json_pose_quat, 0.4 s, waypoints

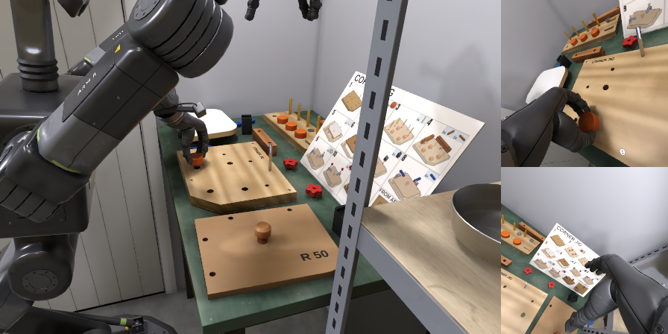R 492 -78 433, 0 0 -100, 100 0 0, 96, tips 15 -12 123, 21 106 124, 4 106 125, -13 107 122, -28 104 102. L 338 106 68, 0 0 -100, -70 -71 0, 33, tips 15 -23 124, 24 -70 126, 6 -71 126, -10 -43 56, -22 -42 51. Base. Camera 219 -761 492, 27 84 -47, 95 -30 1
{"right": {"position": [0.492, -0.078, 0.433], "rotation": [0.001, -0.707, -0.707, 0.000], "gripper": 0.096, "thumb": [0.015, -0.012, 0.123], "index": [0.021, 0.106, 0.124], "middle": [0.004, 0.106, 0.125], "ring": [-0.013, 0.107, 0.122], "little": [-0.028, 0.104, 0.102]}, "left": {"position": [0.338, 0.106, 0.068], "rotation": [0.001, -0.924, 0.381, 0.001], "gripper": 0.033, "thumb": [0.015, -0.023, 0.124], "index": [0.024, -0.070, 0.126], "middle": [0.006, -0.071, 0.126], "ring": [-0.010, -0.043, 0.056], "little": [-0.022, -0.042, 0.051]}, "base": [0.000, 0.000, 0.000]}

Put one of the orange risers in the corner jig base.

{"left": {"position": [0.340, 0.106, 0.066], "rotation": [-0.004, -0.924, 0.381, 0.002], "gripper": 0.018, "thumb": [0.016, -0.037, 0.121], "index": [0.023, -0.061, 0.124], "middle": [0.006, -0.065, 0.124], "ring": [-0.010, -0.042, 0.056]}}
